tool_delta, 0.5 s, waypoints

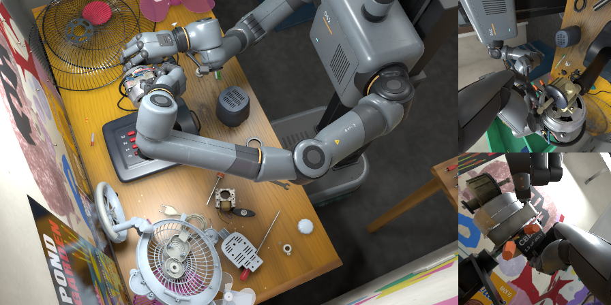R -222 990 637, -82 54 -20, -46 -82 -35, 0, tips 15 43 123, 24 48 124, 6 47 121, -14 43 56. L -144 944 577, -60 48 64, -80 -28 -54, 6, tips 19 -30 108, 25 -60 109, 6 -44 67, -13 -41 60. Base. Camera 1384, 3 93 38, 100 -4 0

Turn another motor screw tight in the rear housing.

R500500498500500499501t501507498i499493498m500498499r500499500 L493496490499505499500t498500499i500501499m500500507r500500507 B500500500
